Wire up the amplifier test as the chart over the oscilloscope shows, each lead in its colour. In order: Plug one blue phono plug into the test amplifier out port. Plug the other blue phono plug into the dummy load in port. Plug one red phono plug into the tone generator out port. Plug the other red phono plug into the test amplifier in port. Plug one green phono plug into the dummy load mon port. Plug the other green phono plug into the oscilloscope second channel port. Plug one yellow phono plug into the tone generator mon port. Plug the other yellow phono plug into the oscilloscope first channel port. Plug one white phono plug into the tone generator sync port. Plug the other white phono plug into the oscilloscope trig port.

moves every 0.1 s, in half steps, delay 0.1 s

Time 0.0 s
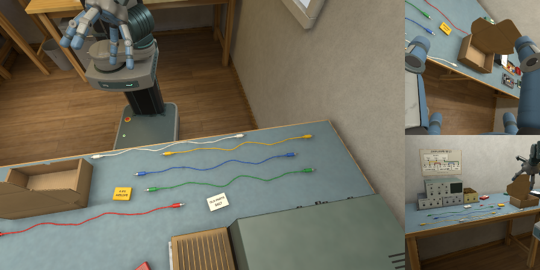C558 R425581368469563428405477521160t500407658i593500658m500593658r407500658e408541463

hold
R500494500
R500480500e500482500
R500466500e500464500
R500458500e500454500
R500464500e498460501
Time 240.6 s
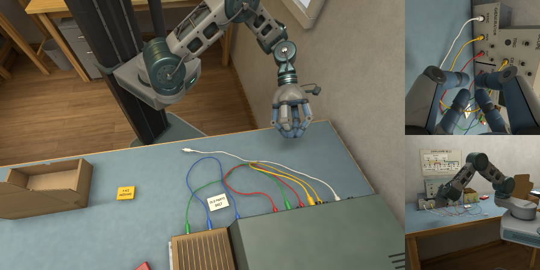C558 R573630333509551414433439458018t500480656i518500655m500518655r483500655e521556391

R443500518504542502500i502500501m500502501
R445500517504542499500e530494513
R447502516504542499500e537488512
R447500516503542500500e532490509
R445500517503542500500e528488507
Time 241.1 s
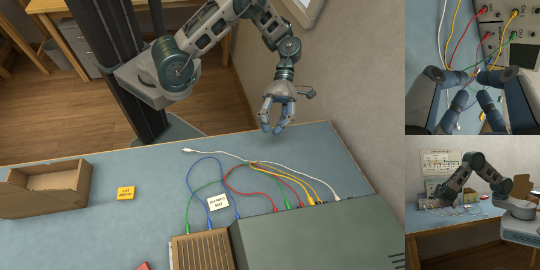C558 R555630338475554420421441485025t500478658i522500657m500522657r478500657e526555394

R444500515504542499500e523486500
R447500516504540499500e518486497
R447500513504540499500
R444500512503540498500
R444504510503542498500
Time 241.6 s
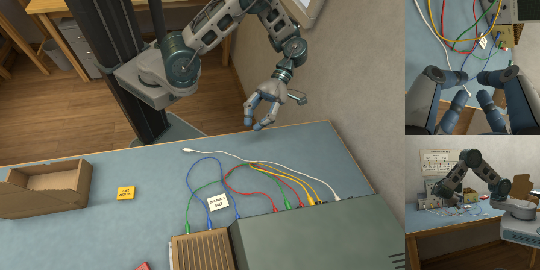C558 R541630343450557435419442512025t500478658i522500657m500522657r478500657e531551394

R443504508502540499500
R445506507502540499500
R442508504503540498500
R443510501503540498500
R443510498503540498500
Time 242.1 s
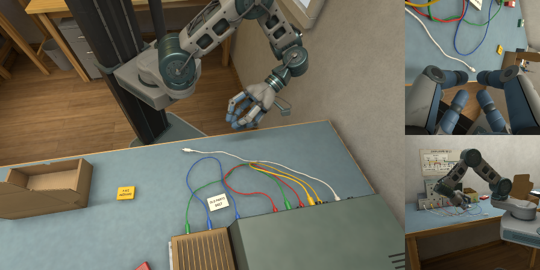C558 R525632345431559458427443539025t500478658i522500657m500522657r478500657e529551386

R445512497502540496500
R445514494502540496500
R444516490502540496500
R446516488502540496500
R449516489502538496500e445522444
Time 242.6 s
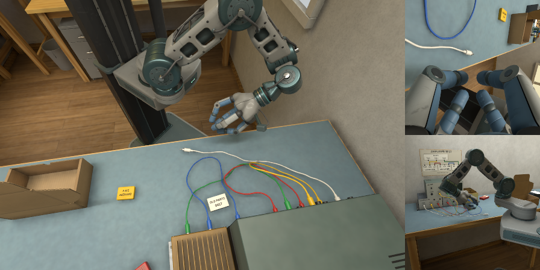C558 R511636345423562485444445562025t500478658i522500657m500522657r478500657e520551373

R452518486502534496500e447532450
R455520484500530497500e451534459
R457520483500526497500e454526462
R458522482500518497500e458530472
R459522483500514497500
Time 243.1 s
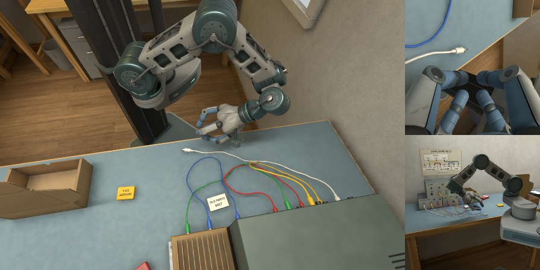C558 R498641342423564507461446575025t500478658i522500657m500522657r478500657e507557361

R469518486
R479512489
R488506494500500500500
hold
hold
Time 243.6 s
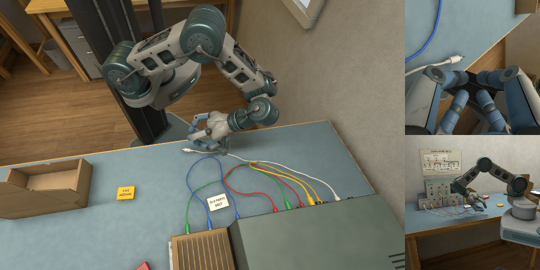C558 R492644339424565510464446576025t500478658i522500657m500522657r478500657e500562357

hold
R496502495
R490506493
R483512488
R478516484
R478520484
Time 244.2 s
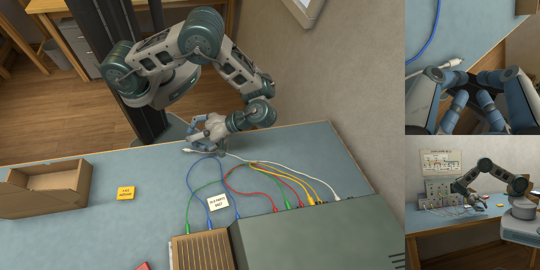C558 R490646338424564510464446576025t500478658i522500657m500522657r478500657e499563356

R478520484
R480522487
R484524489
R490526493
R494528495
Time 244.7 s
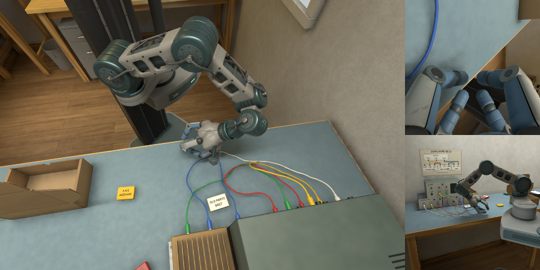C558 R485651334424564510464446576025t500478658i522500657m500522657r478500657e495567354

R495528496e499532498
R497526500
R498518501
R500512500
hold
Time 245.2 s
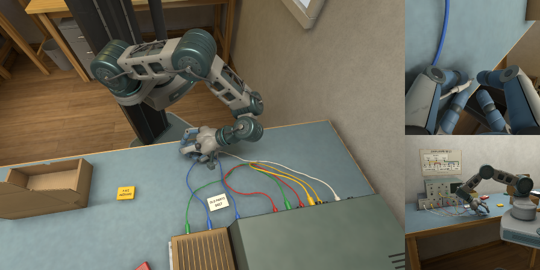C558 R484658333424564510464446576025t500478658i522500657m500522657r478500657e494574354

hold
Rt500498500
Rr498500501
Rt500497501
hold
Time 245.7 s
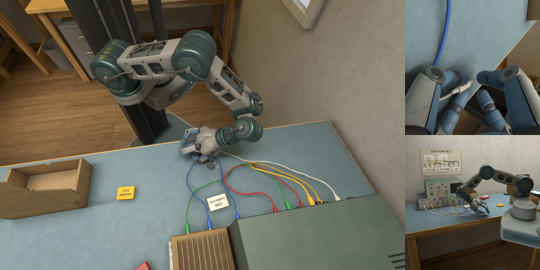C558 R484658333424564510464446576024t500479657i522500657m500522657r479500657e494574354

hold
Rt500502500i494500498m500494498r504500499
Rt500510495i482500491m500482491r516500492
Rt500517490i472500483m500472483r527500484
Ri478500487m500478487r524500486
Rt500508496i494500497m500494497r514500493
Rt500506497i496500498m500495498r513500493
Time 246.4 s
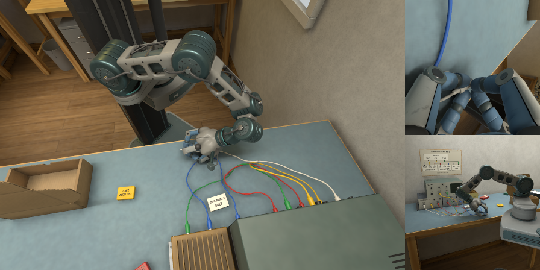C558 R484659333424565510464446576008t500482655i509500651m500509651r482500655e494574354

Rt500508497i494500497m500494497r515500493
Ri493500496m500493496r515500492
Rt500509496
hold
hold
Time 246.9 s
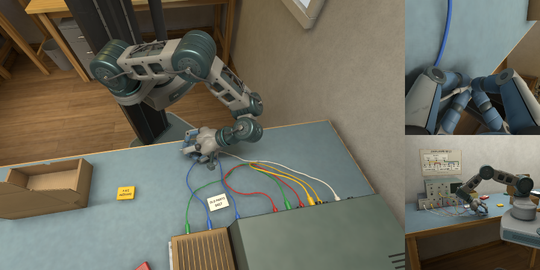C558 R484659333424565510464446576009t500482655i510500652m500510652r482500656e494574354

R500494500t500508497i494500497m500494497r514500493
R500484500
R500470500
R500456500
R500440500t500507496i495500497m500495497r513500493
R503426498
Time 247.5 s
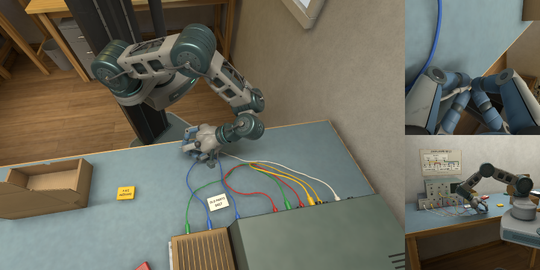C558 R484653333425565510464446576009t500482656i510500652m500510652r482500656e494569354

R506412495501494502500t500509495i493500496m500493496r515500492
R511404492500488503500t500511494i489500493m500489493r519500489
R517410487500478503500t500514492i485500490m500485490r523500486e525408516
R524424479500470503500t500517491i482500487m500481487r527500483e534422522
R531450474500468503500t500519489i478500484m500478484r531500479e538452524
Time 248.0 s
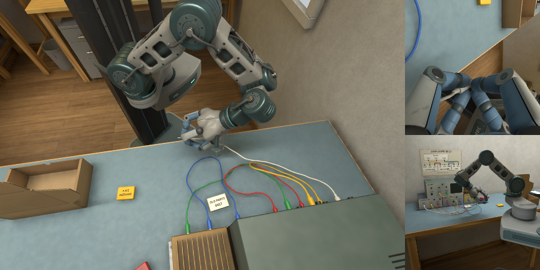C558 R486631331424565504458446573008t500482655i510500652m500509652r482500655e497549356

R535474470500468503500t500521488i476500482m500476482r533500477e537478522
R544488472498466501500t500521487e538486524
R553496474498462501500t500520488e541494527
R565500483498460501500i477500483r532500477e541496534
R567500489500460500500e540494535
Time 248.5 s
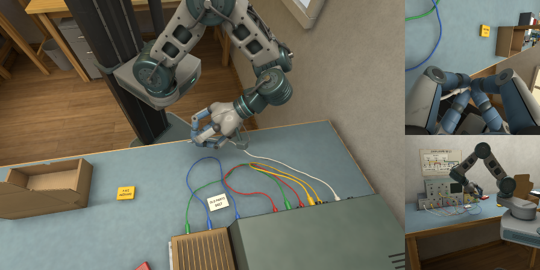C558 R496623323426565482439446557006t500483655i509500651m500508651r483500655e506541361

R568500496500460500500t500518489i480500485m500480485r529500480e528498537
R568500501500460500500i479500484m500479484r530500479
R570500502499460498500t500514493i485500490m500485490r524500485
R569500505499460498500t500508496i492500495m500492495r516500491
R569500508500460500500t500506497i495500497m500495497r513500493
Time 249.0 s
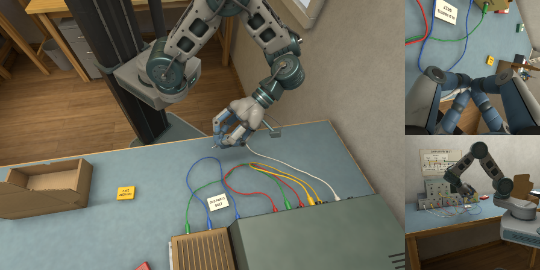C558 R514623321437564457422446532007t500483655i509500651m500509651r483500655e514541370

R567500509500460500500t500507497i495500497
R567500509500460500500
R566500510500460500500
R567500509499460498500
R566500505499460498500
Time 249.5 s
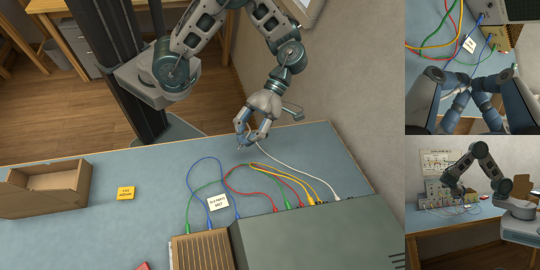C558 R532623323456564437416445503009t500481656i510500652m500510652r483500655e516541378

R567500502500460500500t500510495i492500495m500492495r516500491
R567500502500460500500t500513494i488500493m500488493r520500489
R567500499502460499500t500512494i489500494m500489494r518500490
R566498495502460499500i488500493m500488493r520500489
R563498487499462498500t500514492i485500491m500485490r523500486
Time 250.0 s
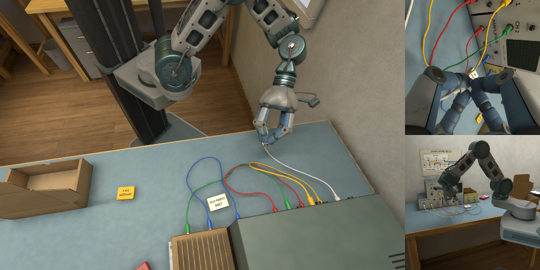C558 R551623323481564426421445473008t500482655i510500652m500509652r483500655e516540382

R565500483499462498500t500517490i482500488m500482487r526500483
R568500473500460500500t500519489i480500485m500480485r529500480
R569500462500464500500t500520488i477500483m500477483r532500478
R572502445502474499500t500521487i477500482m500477482r532500477
R572502433502484499500
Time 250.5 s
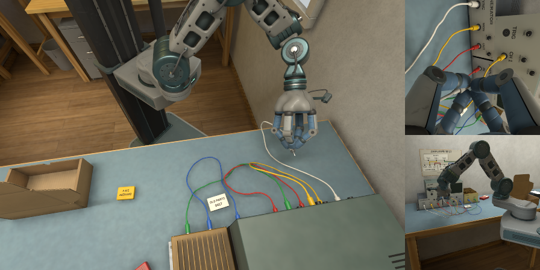C558 R569623317507564424434445448007t500483655i509500651m500509651r484500655e515541378

R562504423499492498500i477500482m500477482
R551506421499496498500i476500482m500476482r532500476
R537506426t500521487r533500476
R525506433
R513506445m500476481
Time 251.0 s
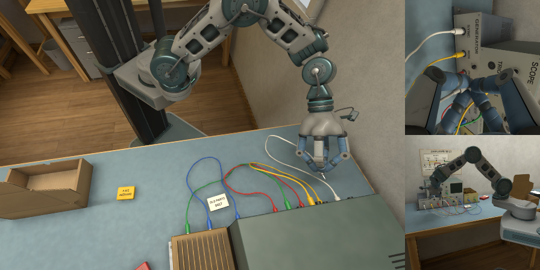C558 R584624301513564425438446443006t500483655i509500651m500508651r484500655e523548369

R509506456
R506504468t500519489i478500484m500478484r530500479
R503504478t500514492i485500490m500485490r523500485
Rt500509496i493500496m500493496r515500492
Rt500507497i495500497m500495497r513500493
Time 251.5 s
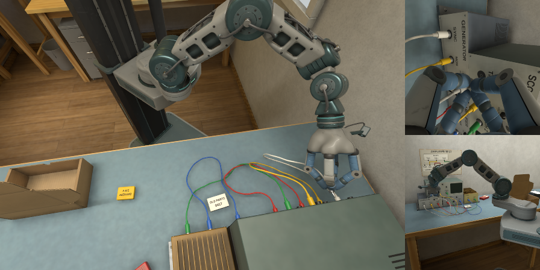C558 R587626288513564425438446443007t500483655i509500651m500509651r484500655e526552364

hold
hold
R500500497
R500500493
R502500489503502500500
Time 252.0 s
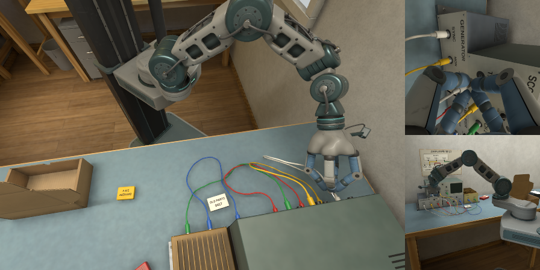C558 R587626288513564424438446443009t500482655i510500652m500510652r483500655e526552363

R500500487
R502500489
R503500490
R503498490
R502500493
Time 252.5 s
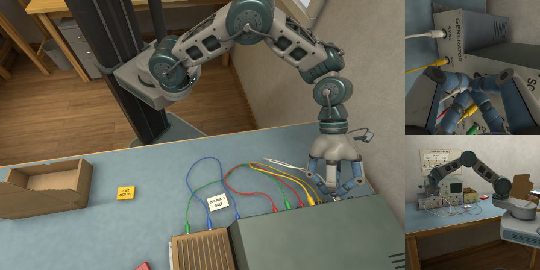C558 R587626285512565425438446443009t500482655i510500652m500510652r483500655e526553362

R501500494
hold
R500500497
hold
hold
R500500497
